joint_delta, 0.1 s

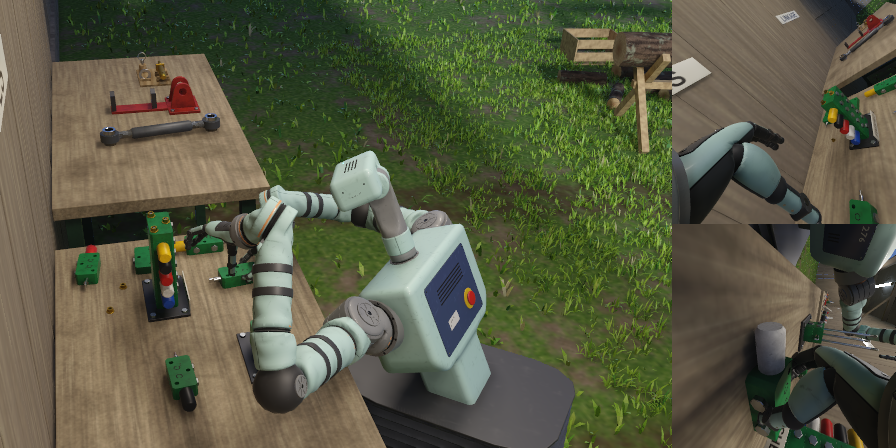R joints 88 49 -42 98 130 -74 -78, 587 14 25, 46 57 -68, -78 63 0, 46, tips 14 10 105, 21 69 106, 5 68 105. L joints 150 120 -57 120 141 -118 77, 420 364 318, 33 0 -94, -94 1 -33, 81, tips 13 10 103, 18 -89 104, 3 -90 105. Torso joints 41. Base. Camera -364 1400 1157, 39 -77 -51, -88 -47 4

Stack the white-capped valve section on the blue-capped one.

R531511503506506498539485t502532492i498482497m499483495 L501502502501503498501500 B500500500
